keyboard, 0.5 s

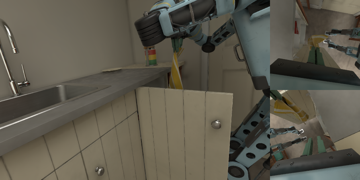R 298 14 1014, -28 93 -26, -67 1 74, 17. L 230 21 820, 11 98 16, 78 1 -63, 3. Base. Camera 1064, -3 26 96, 99 12 0

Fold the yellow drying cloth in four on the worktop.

L> a12 r11 w7 k2 e16 j3 z3
